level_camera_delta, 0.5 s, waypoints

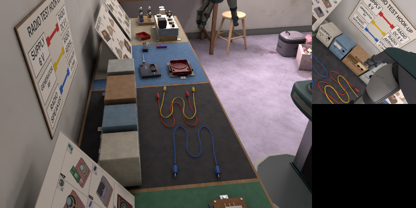R 195 286 863, 0 100 0, -99 0 -14, 96, tips 15 -12 123, 21 106 124, 4 106 125. Base. Camera 655, -2 57 82, 100 3 0

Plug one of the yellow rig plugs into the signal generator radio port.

R498501500500500500500 B592503545
